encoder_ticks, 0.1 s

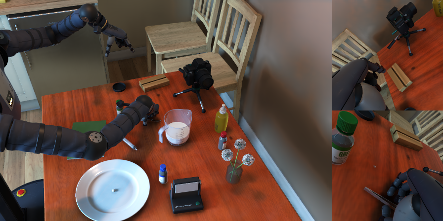R joints 65 10 -82 58 83 -46 -25, 614 51 750, 0 0 -100, 40 91 0, 9, tips 17 30 106, 18 64 108, 6 43 74, -10 40 66, -21 39 59. L joints 56 47 -34 113 49 -98 40, 555 256 1002, 0 0 -100, -100 0 0, 72, tips 15 12 123, 16 -105 124, 6 -43 75, -10 -40 66, -21 -39 60. Torso joints 642. Base. Camera 407 -983 1782, 20 71 -68, 96 -28 -1
2789,2165,1117,2709,2988,1529,1759,9,17,30,106,18,64,108,6,43,74,-10,40,66,-21,39,59,2681,2579,1663,3334,2610,929,2504,72,15,12,123,16,-105,124,6,-43,75,-10,-40,66,-21,-39,60,642,0,0,2048

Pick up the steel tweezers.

2782,2160,1119,2698,2988,1534,1749,9,17,30,106,18,64,108,6,43,74,-10,40,66,-21,39,59,2681,2579,1663,3334,2610,930,2504,71,15,12,123,15,-106,124,6,-43,74,-10,-40,66,-21,-39,60,642,0,0,2048
